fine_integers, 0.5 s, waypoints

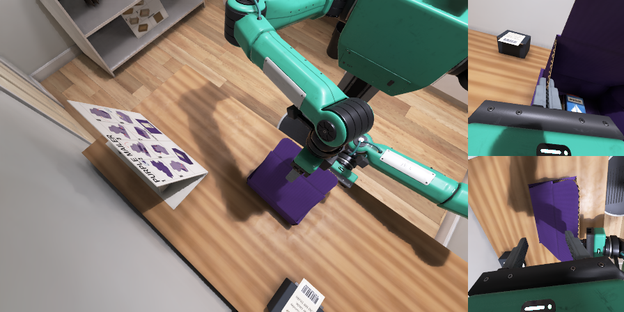R 628 1 1096, 13 -2 -99, -99 2 -13, 70. L 599 107 944, 96 -1 -27, 1 -100 6, 2. Base. Camera 864 -19 1628, -26 -23 -94, -65 76 -1
62773,77,109624,-21364,21916,-1635,6987,59915,10668,94389,24765,636,18680,222,0,0,0

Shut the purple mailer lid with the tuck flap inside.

58923,1394,105937,-19316,21005,-4214,6987,59919,10692,94378,24732,689,18679,0,4,1,-3
